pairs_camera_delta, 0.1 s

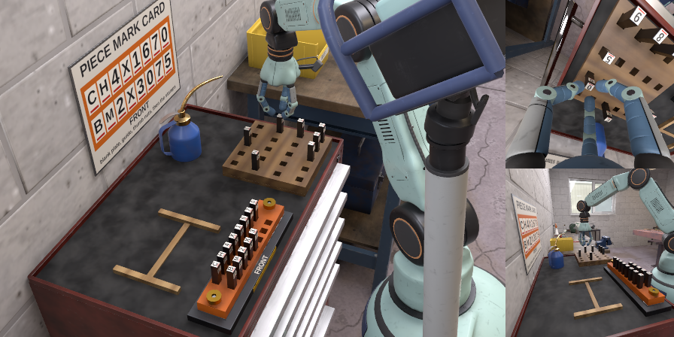R 68 -147 1491, 2 78 63, -39 59 -71, 21, tips 0 -18 146, 16 10 147, -16 9 147. Base. Camera 933, -2 -77 -64

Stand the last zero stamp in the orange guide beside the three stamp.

position x=+0 y=+7 z=+5 rotation rx=+0.5 ry=+0.4 rz=+0.3 grip=-10 thumb thumb_x=+0 thumb_y=+5 thumb_z=+0 index index_x=-5 index_y=-3 index_z=+0 middle middle_x=+5 middle_y=-3 middle_z=+0
